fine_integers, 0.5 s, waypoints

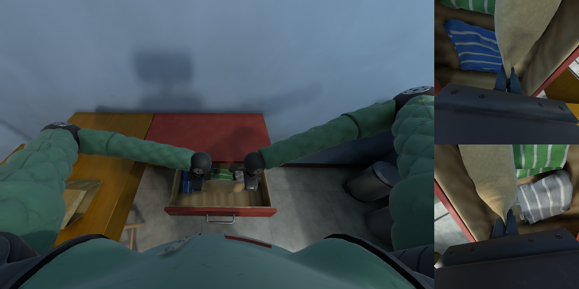R 413 -147 734, -8 1 -100, 100 -1 -8, 4. L 416 108 736, -8 21 -97, -100 1 8, 5. Base. Head 0 52. Camera 137 -1 1434, 62 0 -79, 0 -100 0
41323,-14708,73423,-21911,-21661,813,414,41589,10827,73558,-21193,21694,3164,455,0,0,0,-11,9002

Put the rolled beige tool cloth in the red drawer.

39997,-14665,70677,-21807,-21538,1047,446,40315,10877,70826,-21234,21788,3365,503,1,-2,3,11,8990
